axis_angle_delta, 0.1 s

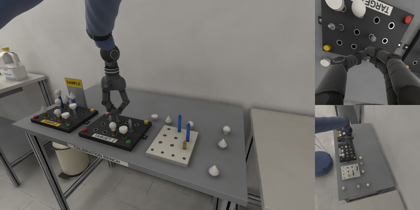R 657 -319 84, 0 4 -100, -25 97 4, 1, tips 0 -14 177, 15 5 176, -15 13 179. Base. Camera 101 -799 462, 81 38 -45, 42 -91 -2

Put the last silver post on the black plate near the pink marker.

position: 0.0 0.1 -0.4; gripper: 0.0; thumb: 0.0 0.6 -0.3; index: 0.0 0.0 0.0; middle: 0.0 -1.0 -0.4
base: 0.0 0.0 0.0
